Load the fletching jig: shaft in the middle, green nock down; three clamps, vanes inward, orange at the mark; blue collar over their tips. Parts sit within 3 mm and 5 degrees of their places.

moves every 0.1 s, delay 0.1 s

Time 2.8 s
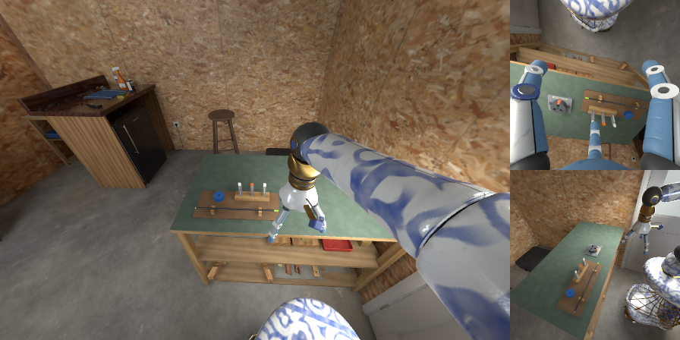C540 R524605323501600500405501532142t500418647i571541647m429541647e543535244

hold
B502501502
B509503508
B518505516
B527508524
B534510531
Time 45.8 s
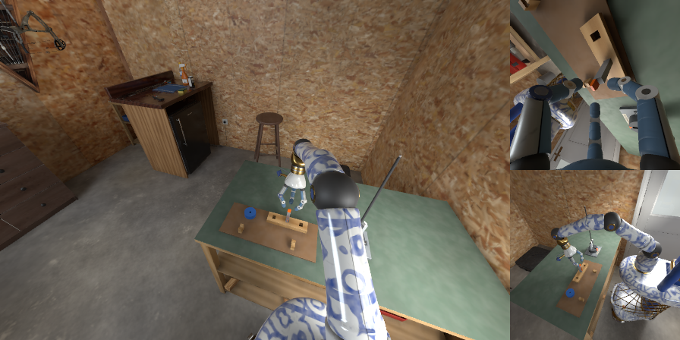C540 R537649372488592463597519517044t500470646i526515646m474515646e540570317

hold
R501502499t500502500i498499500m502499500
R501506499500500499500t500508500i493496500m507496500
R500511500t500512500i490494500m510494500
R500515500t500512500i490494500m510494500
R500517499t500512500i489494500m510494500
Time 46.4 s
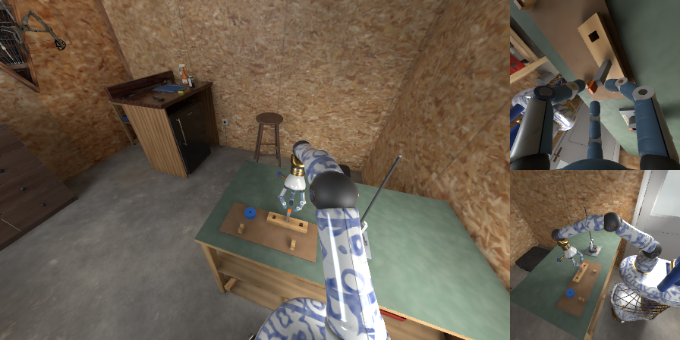C540 R537652372489592463597518517032t500477647i521512647m479512646e539571317

R500518499501501500500t500502499i498499499m502499499
R500516500t500505498i493496497m507496497
R501511500t500508496i490495494m511494494
R501506500t500510495i488493493m513492493
Ri491495495m511493494
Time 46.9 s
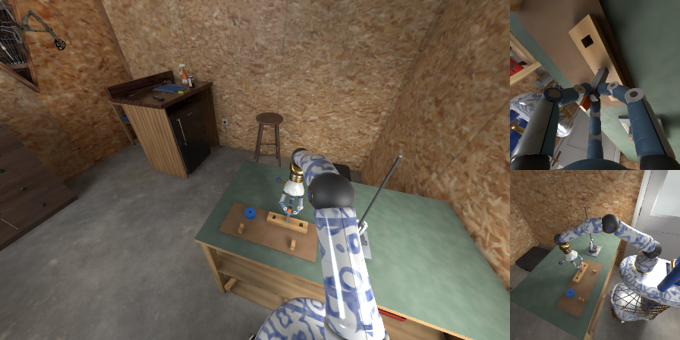C540 R537660372489592463597518516012t500486646i510506645m487508645e539573319

R500502500t500509496m511492494
R500502500i493496496
hold
hold
R500498500
R500493500
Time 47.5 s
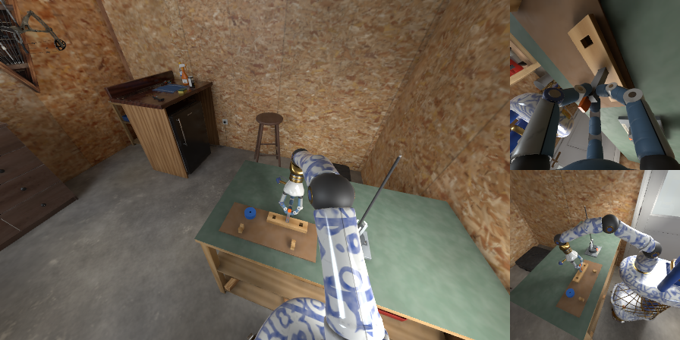C540 R537660372489592464597518516010t500486646i509505644m487508645e539573319

R500484499
R500476499t500506497i497498498m506493496
R500477500
R500483500
R501490500m506493497
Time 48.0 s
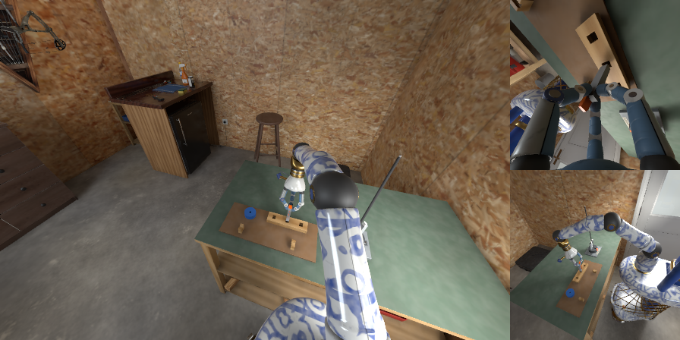C540 R537652372489593464597518516011t500486646i510505644m487508645e539570317

hold
hold
hold
R501500499499497500500
R504500497499493500500
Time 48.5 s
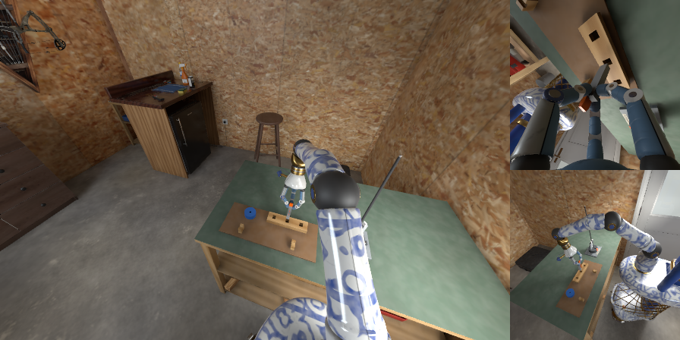C540 R537650372489593464597518516011t500486646i510505644m487508646e540569316

R507499496500489500500
R510498494500485500500
R512499493500482500500
R513499493500480499500
R514498493500480499500t500507497i497498499m506492496
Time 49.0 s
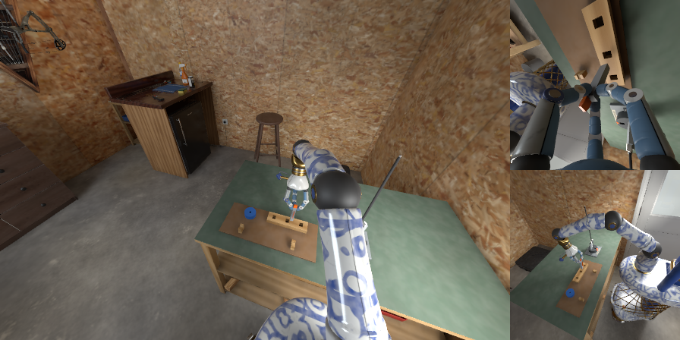C540 R541650369497592461591519537011t500486646i510505644m487508646e540568315

R514498492500480500500
R514498493500480500500
R513498493500480500500
R512499493500481499500
R513498492500481499500
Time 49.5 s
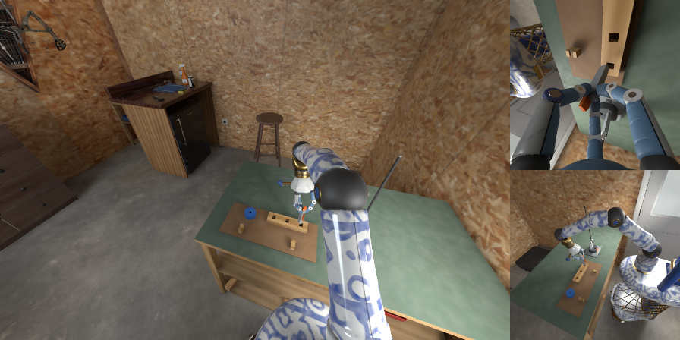C540 R549649366511592463572518567011t500486646i510505644m486507646e540564312

R513498492500480500500
R514498492500480500500
R514499492500480499500
R513499492500480499500
R513498492500481500500
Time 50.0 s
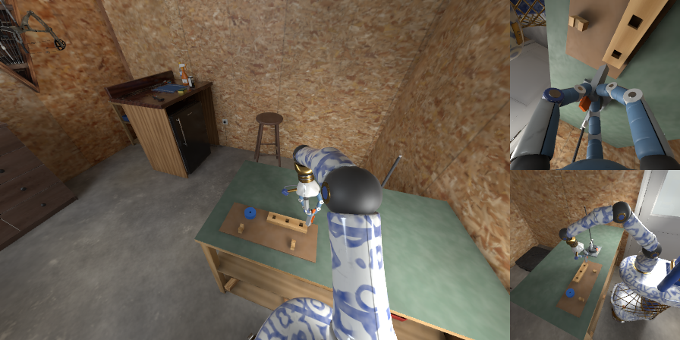C540 R556648362524592469543518588011t500486646i510505644m486507646e540558306

R514498492500481500500
R514498492500480500500
R513498492500480499500
R513498492500481499500
R513498492500481500500
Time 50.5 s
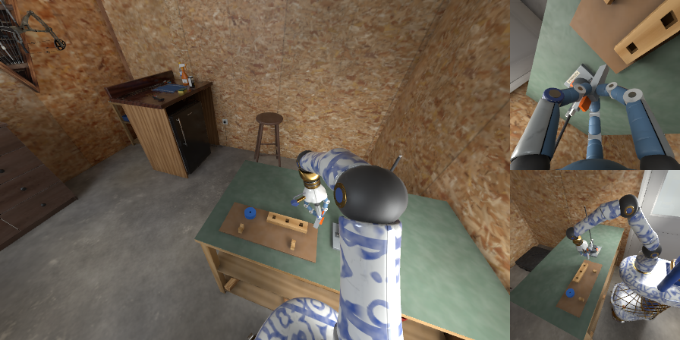C540 R564647358533592480509518598011t500486646i510505644m486507646e542551299

R514498492500481500500t500508496i498497498
R514498492500480500500
R514498492500480500500
R514498492500480500500
R514498492500481499500
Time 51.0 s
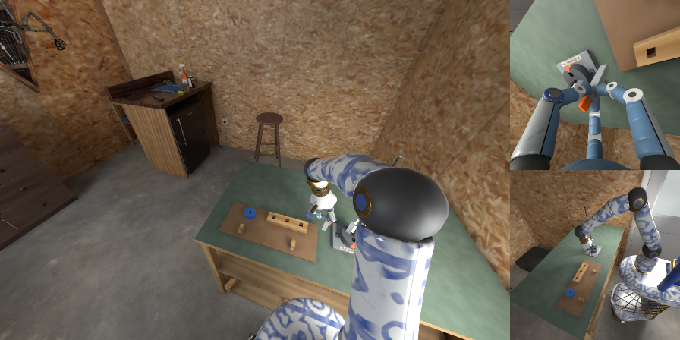C540 R571647354538592493473518595011t500486646i510505644m486507646e545546290

R514498492500481499500i498498499m506492495
R514499492500481500500
R514498492500480500500
R514498492500480500500
R514498492500481500500t499509496i497497498m508491495
